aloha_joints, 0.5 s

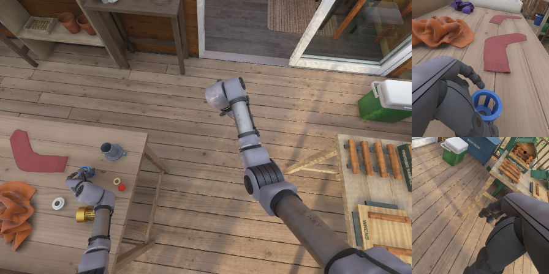R joints 35 -7 64 141 103 -77, 579 -202 974, 10 6 -99, -25 -96 -8, 96, tips 15 -12 123, 26 105 124, 5 106 125, -16 106 122, -40 102 103. L joints -1 17 60 -40 -39 146, 463 525 852, 66 4 -75, 15 -99 8, 42, tips 15 -7 125, 24 -85 125, 5 -43 75, -11 -40 66, -27 -38 59. Torso joints 630. Base. Camera 215 -9 1717, 36 -6 -93, -16 -99 0
[-0.010, 0.300, 1.055, -0.702, -0.677, 2.546, 0.44, 0.015, -0.007, 0.125, 0.024, -0.085, 0.125, 0.005, -0.043, 0.075, -0.011, -0.040, 0.066, -0.027, -0.038, 0.059, 0.608, -0.123, 1.118, 2.462, 1.806, -1.344, 1.00, 0.015, -0.012, 0.123, 0.026, 0.105, 0.124, 0.005, 0.106, 0.125, -0.016, 0.106, 0.122, -0.040, 0.102, 0.103, 0.630, 0.000, 0.000, 0.000]

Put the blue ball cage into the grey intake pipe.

[-0.009, 0.299, 1.054, -0.703, -0.678, 2.546, 0.31, 0.015, -0.016, 0.125, 0.023, -0.074, 0.125, 0.005, -0.043, 0.075, -0.011, -0.040, 0.067, -0.027, -0.038, 0.059, 0.609, -0.122, 1.116, 2.463, 1.806, -1.344, 1.00, 0.015, -0.012, 0.123, 0.026, 0.105, 0.124, 0.005, 0.106, 0.125, -0.016, 0.106, 0.122, -0.040, 0.102, 0.103, 0.630, 0.000, 0.000, 0.000]
